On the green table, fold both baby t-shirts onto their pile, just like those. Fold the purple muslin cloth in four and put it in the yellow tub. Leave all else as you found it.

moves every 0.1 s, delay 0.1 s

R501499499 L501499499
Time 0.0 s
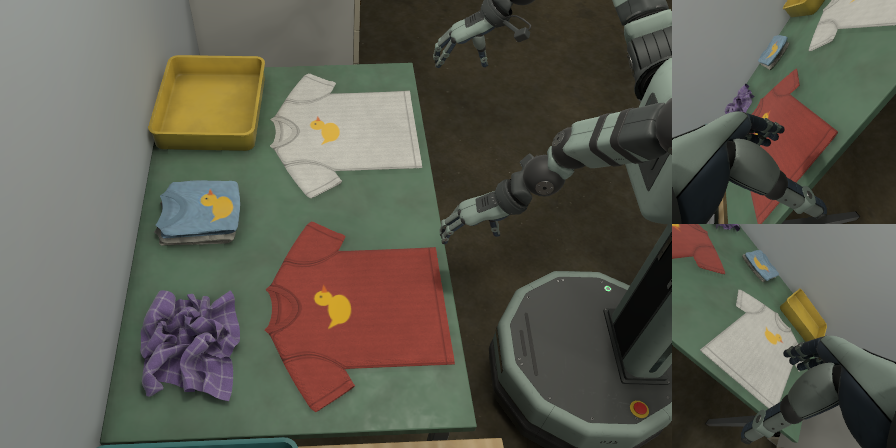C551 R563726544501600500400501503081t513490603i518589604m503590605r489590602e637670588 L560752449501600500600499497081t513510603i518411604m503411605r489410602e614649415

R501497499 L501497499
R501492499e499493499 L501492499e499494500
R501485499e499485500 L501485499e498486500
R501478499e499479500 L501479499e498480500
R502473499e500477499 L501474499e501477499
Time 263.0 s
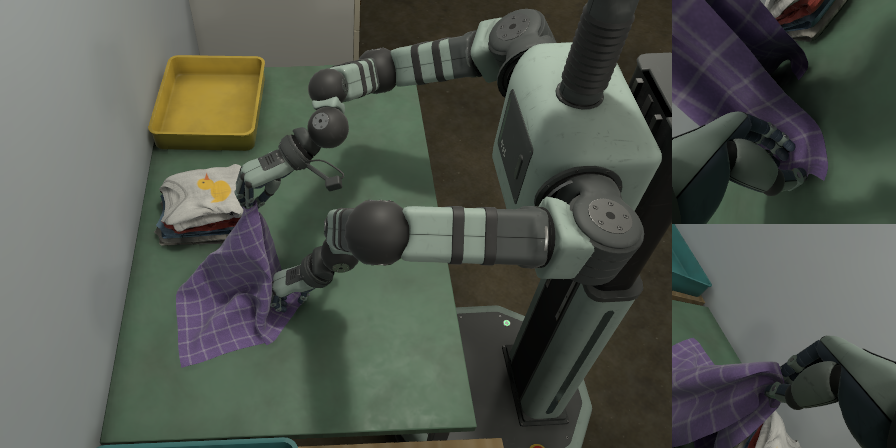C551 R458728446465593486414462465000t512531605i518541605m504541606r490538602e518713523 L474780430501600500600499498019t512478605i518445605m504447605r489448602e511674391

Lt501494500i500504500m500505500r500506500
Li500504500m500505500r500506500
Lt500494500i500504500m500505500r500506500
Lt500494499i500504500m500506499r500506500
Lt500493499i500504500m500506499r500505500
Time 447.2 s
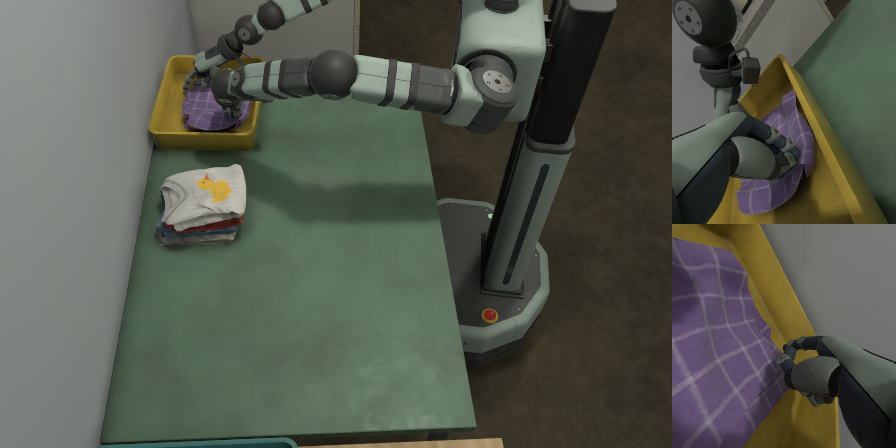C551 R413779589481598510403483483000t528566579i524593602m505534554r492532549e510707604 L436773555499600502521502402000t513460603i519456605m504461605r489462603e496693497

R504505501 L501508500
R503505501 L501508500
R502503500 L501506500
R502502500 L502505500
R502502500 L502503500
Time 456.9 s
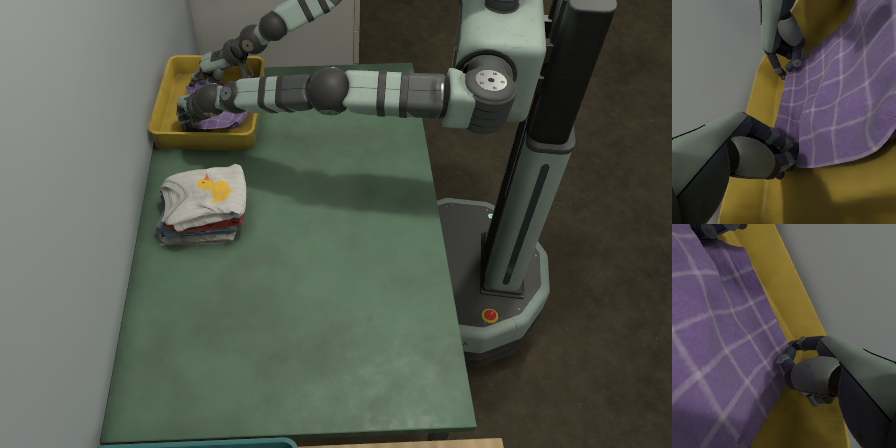C551 R416782594484597518401483503000t528566579i523591603m505534554r492532549e510707601 L409778553478598502552514416000t513459603i518455606m503461605r489462603e494711506

R502480498499498500500i501501499 L502490500
R503475498498498500500 L503487500
R505473499497498500500 L503486500
R507472499497497500500 L503486500
R509472500496497500500 L503486499
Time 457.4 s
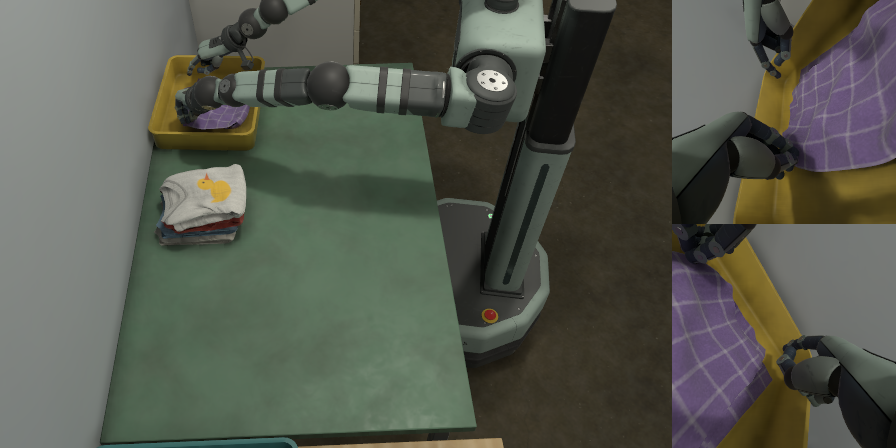C551 R417771593484598514401483500000t528566579i524592602m505534554r492532549e511699603 L409773554478597502552514416000t513459603i518455606m503461605r489462603e494707505

R511474500496497500500 L502488499
R512476500497496500500e507481517 L502491500t502490496i499509496m500501498r500497500
R513478500497496500500 L503494500500501500500t501497498i500505498m500499499r500496500
R514479501497497500500 L504497500t500502500i500502499m500498500
R515480501497497500500 L506499500500502499500
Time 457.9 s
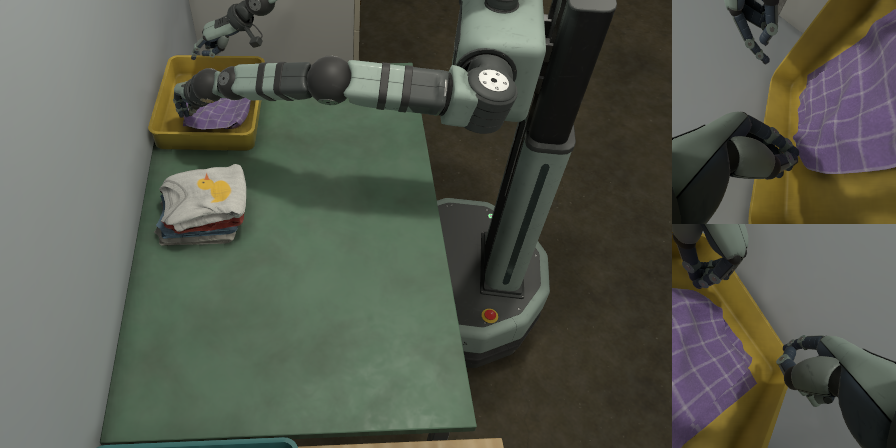C551 R423757593483598507402483495000t528566579i524592602m505534554r492532549e517683614 L409769553478598502552514416000t513460603i518454606m503460604r489458602e495703504

R517480502498497501500 L508499500500503498500
R519481503498496501500 L510499500500505498500
R521483503498496500500 L512499500500506498500
R522484504498497500500 L514499500499507497500t499501500
R523484504498497500500 L515498500499507496500
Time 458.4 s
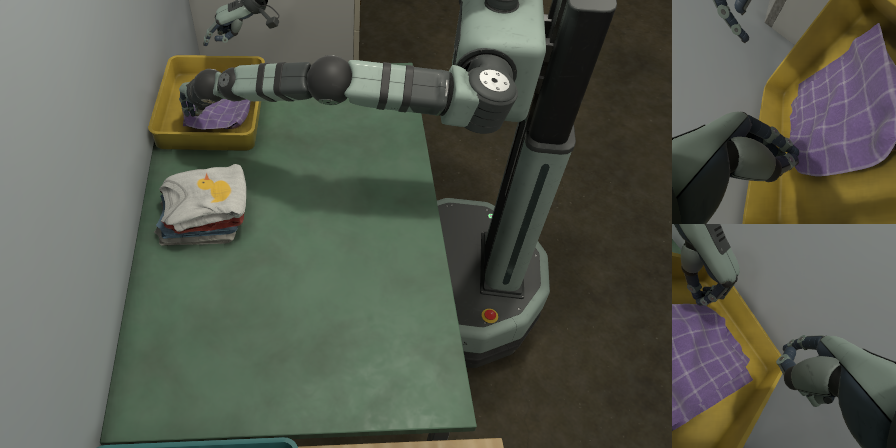C551 R431748594482598502402482490000t528566579i524592602m505534554r492532549e523674621 L413769554482598504545512412000t513461603i518454606m503460604r489458603e495702503

R525485505498496501500 L516498500499508496500i500502500
R527486505498496501500 L517499500499509495500
R525489505498497501500 L517500500499509496500
R522491505499497500500 L515499500499508496500
R518494504499498500500 L512499500499506497500
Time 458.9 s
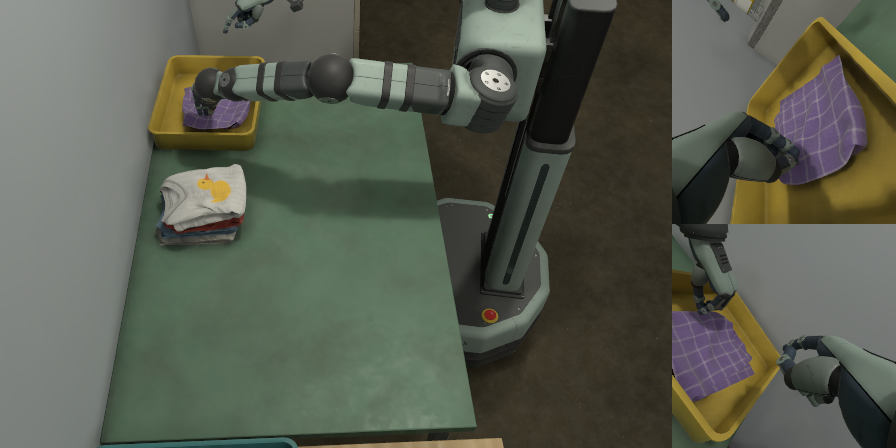C551 R444742597480598497403480484000t528566579i524592602m505534554r492532549e533666631 L422769554490599504532507406000t513461603i518454606m503460604r489458603e495699501

R513495502 L509499500499504498500
R507497501500499500500
hold
R501500500
Li500503499
Lt500501500
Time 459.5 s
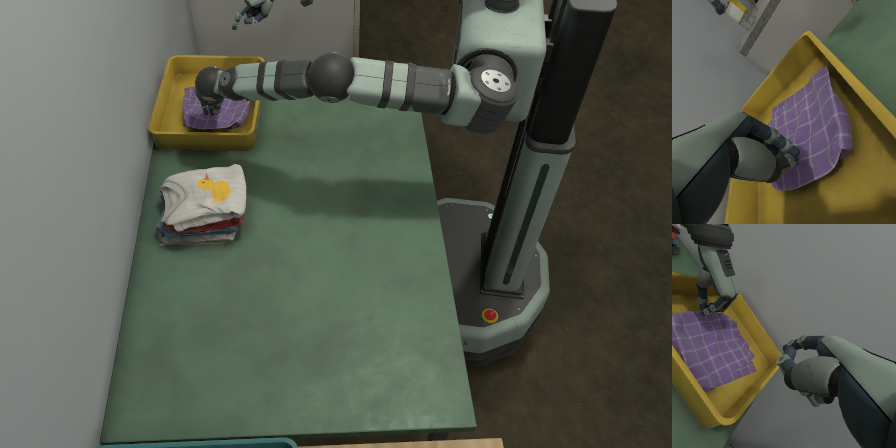C551 R448740598480598497404480482000t528566579i524592602m505534554r492532549e537664635 L424769554493600503528505404000t513461603i518454606m503460604r489458603e495698501

L502499500
hold
hold
R500500500
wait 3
R504497500 L503494500501499500500t499505501i500498500m499495502r500496501
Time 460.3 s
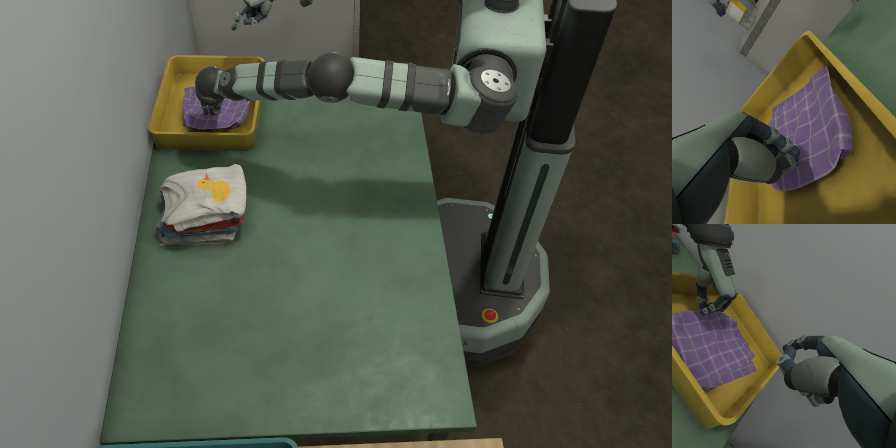C551 R448740598480598497404480483000t528566579i524592602m505534554r492532549e537664635 L424769554493600503528505404000t513461602i519454606m503460604r489458603e495698501

R507496500 L504488499501498500500t498523504i501482503m499477505r499483504
R510494500500499501500 L505481498502496501500t499541502i500463500m498462504r498464503
R513493501e507500509 L506476498502494501500t500545499i500463498m500457499r499461500e504482487
R515493502500499501500e509499510 L509472498503493501500i498475496r501472497
R516493502 L511471497503492501500i499485496m501484496r502487497
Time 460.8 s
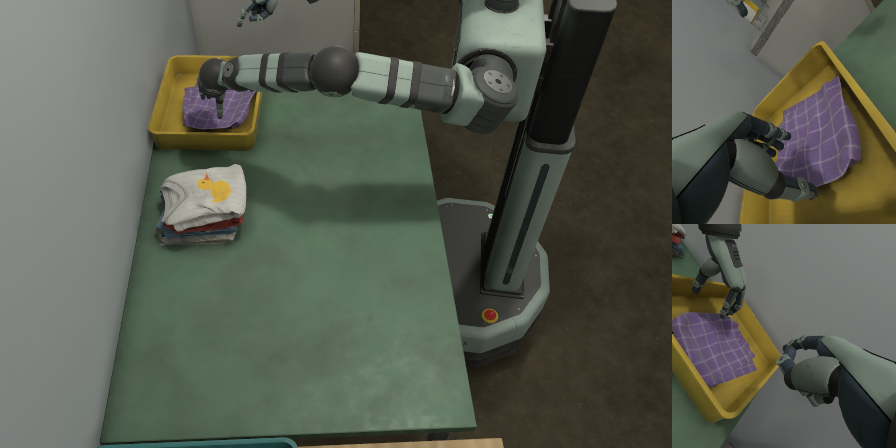C551 R452738598479598496404479481000t528566579i524592602m505534554r492532549e541662639 L426759554492599506536509407075t512506604i519419607m502416607r488418605e497689495

R516493502500499501500 L514472496503491501500m501494498r501492497
R516493502 L517474494503491501500
R515494502500499501500 L521475493503491501500
R515495502 L524477492503491501500t500499500
R515496502 L526478490504491502500
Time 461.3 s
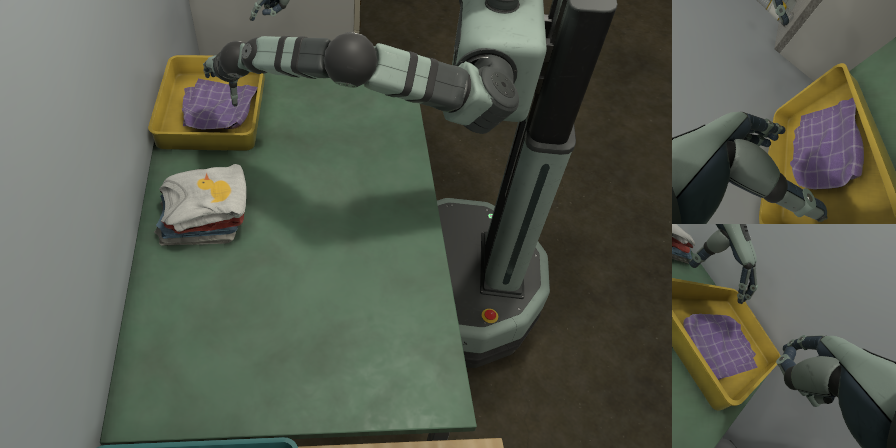C551 R459735600477597496405477480000t528566579i524592602m505534554r492532549e546660642 L434747551489599510549514414081t512511603i518413605m503410605r489410602e503677486

R515496502499500501500 L528480489504492502500
R515496502 L529482488503492501500
R515496502500499500500 L529485488503491501500
R515496502 L529488488502491501500
R516496502500499501500 L529490489502492500500
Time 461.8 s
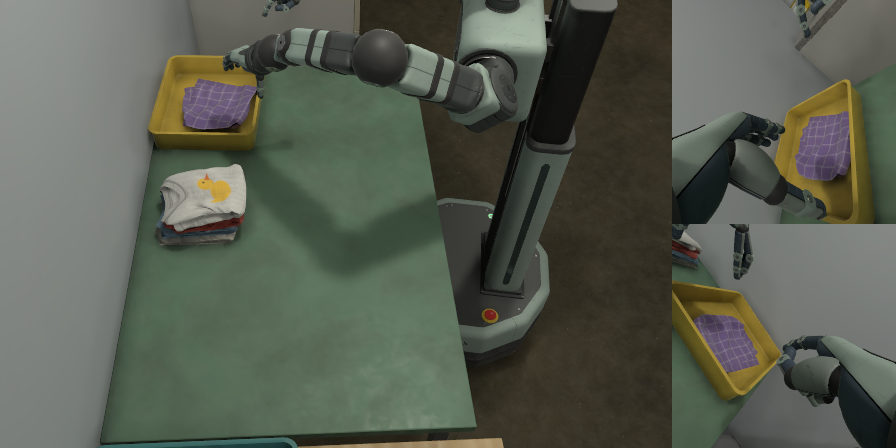C551 R467733601477597495405476479000t528566579i524592602m505534554r492532549e553659645 L449737546483598514562521424081t512510603i518412605m503410605r489410602e514666473

R517497502 L529490489502492500500
R517497502 L529491489502492501500
R517496502500499500500 L529492488502492501500
R517497502 L530493487501492500500
R518498502500499501500 L531494487501492500500
